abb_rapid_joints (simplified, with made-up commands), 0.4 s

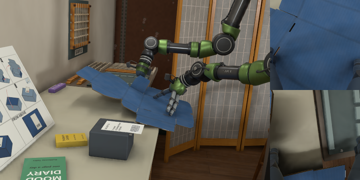R joints 2 10 81 34 -78 80, 584 -193 812, 27 -13 -95, -4 -99 12, 126, tips 0 -100 129, 12 102 129, -12 102 129. L joints -42 -15 97 -20 -28 152, 443 24 806, 61 23 -76, 37 -93 2, 126, tips 0 104 126, 12 -103 129, -12 -99 131. Torso joints 692. Base. Camera 377 1386 1209, 13 -96 -24, -99 -14 6
T_ROB_R: MoveAbsJ [1.8,9.5,80.7,33.9,-77.7,80.4], v10, fine, tool0;
T_ROB_R: g_MoveTo 126.1;
T_ROB_R: Set_thumb [0.0,-100.4,129.0];
T_ROB_R: Set_index [11.5,101.7,128.9];
T_ROB_R: Set_middle [-11.5,101.7,128.9];
T_ROB_L: MoveAbsJ [-42.4,-15.0,96.5,-20.5,-28.5,152.5], v10, fine, tool0;
T_ROB_L: g_MoveTo 126.1;
T_ROB_L: Set_thumb [0.0,103.5,126.2];
T_ROB_L: Set_index [11.5,-102.6,128.7];
T_ROB_L: Set_middle [-11.5,-99.0,130.8];
Set_torso [691.9];
Set_base [0.0,0.0,0.0];

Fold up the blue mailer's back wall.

T_ROB_R: MoveAbsJ [3.5,2.0,88.8,39.4,-71.6,71.9], v100, fine, tool0;
T_ROB_R: Set_thumb [0.0,-107.9,122.3];
T_ROB_R: Set_index [11.5,102.4,128.3];
T_ROB_R: Set_middle [-11.5,102.4,128.3];
T_ROB_L: MoveAbsJ [-43.9,-12.5,93.8,-23.1,-34.6,151.8], v30, fine, tool0;
T_ROB_L: Set_thumb [0.0,100.5,128.2];
T_ROB_L: Set_index [11.5,-102.4,129.1];
T_ROB_L: Set_middle [-11.5,-100.2,130.3];
